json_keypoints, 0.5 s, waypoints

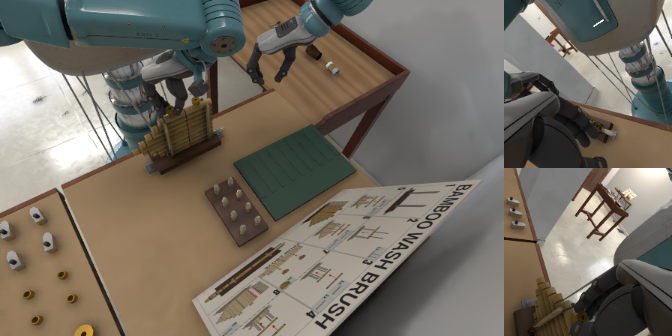R 395 -20 162, 0 -1 -100, -82 -57 1, 10, tips 15 32 124, 24 56 126, 7 57 125. L 445 199 183, 0 1 -100, 50 87 0, 24, tips 15 -28 124, 24 -66 125, 6 -66 125. Base. Camera 802 -163 586, -39 39 -84, 60 80 9
{"right": {"points": [395.1, -19.6, 281.9, 407.2, -11.9, 161.9, 382.6, -28.9, 162.0], "thumb": [15.3, 31.9, 124.1], "index": [23.6, 56.4, 125.8], "middle": [6.9, 57.3, 124.8]}, "left": {"points": [445.2, 198.4, 302.5, 455.8, 218.0, 182.6, 433.9, 180.2, 182.4], "thumb": [15.0, -27.8, 124.0], "index": [24.1, -66.5, 125.0], "middle": [6.1, -66.3, 125.0]}, "base": [0.0, 0.0, 0.000]}

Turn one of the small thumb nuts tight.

{"right": {"points": [396.2, -19.5, 278.2, 406.2, -21.7, 158.2, 386.6, -17.4, 158.2], "thumb": [16.2, 42.2, 121.0], "index": [22.2, 50.2, 123.8], "middle": [6.5, 52.6, 122.6]}, "left": {"points": [445.2, 198.4, 302.5, 455.8, 218.0, 182.6, 433.8, 180.1, 182.4], "thumb": [15.3, -28.1, 124.0], "index": [24.1, -65.7, 125.0], "middle": [6.0, -66.0, 124.9]}, "base": [-0.1, 0.0, 0.000]}
